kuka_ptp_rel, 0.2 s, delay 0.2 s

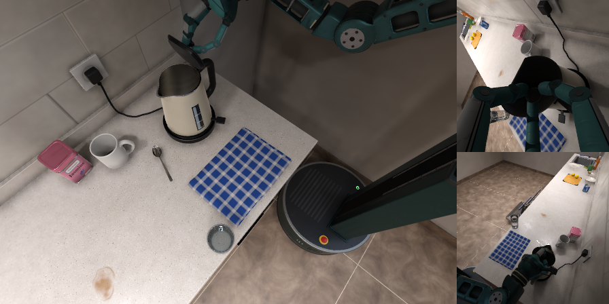R joints -10 41 67 86 -71 101, 629 310 294, 20 76 -61, 0 -62 -78, 18, tips 0 -16 149, 16 9 150, -15 9 150. Torso joints 843. Camera 225 638 723, 28 -33 -90, -76 -65 0

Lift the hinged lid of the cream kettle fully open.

PTP_REL {A1 0.85, A2 -0.35, A3 -1.33, A4 2.90, A5 -0.10, A6 -1.58}
GRIP(2.9)
SET_thumb({thumb_x 0.0, thumb_y -1.0, thumb_z 0.7})
SET_middle({middle_x 1.1, middle_y 0.2, middle_z -0.6})
